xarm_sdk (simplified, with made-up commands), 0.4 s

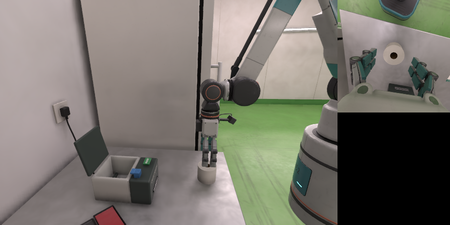R 498 107 105, 0 0 -100, -15 99 0, 98. Camera 471 718 479, 27 -91 -32, -96 -28 -2
arm.set_servo_cartesian([498.2, 107.4, 105.1, -180.0, -0.2, -171.3])
arm.set_gripper_position(697)

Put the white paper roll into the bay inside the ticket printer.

arm.set_servo_cartesian([498.6, 107.6, 75.6, -180.0, -0.1, -171.3])
arm.set_gripper_position(655)
